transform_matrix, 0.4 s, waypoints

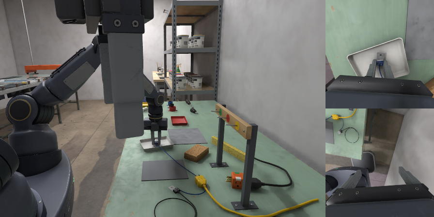R 290 -367 382, 0 0 -100, 0 -100 0, 110. L 536 290 19, 1 3 -100, 90 -43 -1, 19. Camera 266 -569 429, 32 91 -26, 94 -34 -1
right matrix: 1.000 0.000 -0.002 0.290 0.000 -1.000 0.001 -0.367 -0.002 -0.001 -1.000 0.382; gripper: 0.110
left matrix: 0.428 0.904 0.010 0.536 0.903 -0.428 0.034 0.290 0.035 -0.006 -0.999 0.019; gripper: 0.019

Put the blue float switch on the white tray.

right matrix: 1.000 0.000 -0.001 0.290 0.000 -1.000 0.000 -0.367 -0.001 0.000 -1.000 0.382
left matrix: 0.428 0.904 0.010 0.536 0.903 -0.428 0.034 0.290 0.036 -0.005 -0.999 0.019; gripper: 0.038
